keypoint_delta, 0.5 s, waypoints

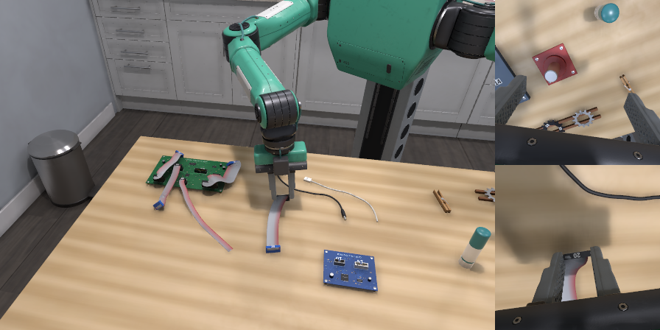R 79 563 623, 10 99 -11, 99 -10 -1, 29. L 515 416 492, 0 100 0, -71 0 70, 110. Camera 603, 0 61 79, 100 1 0

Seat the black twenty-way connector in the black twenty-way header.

R495522482493491594483501580 L500500500499500500499500500
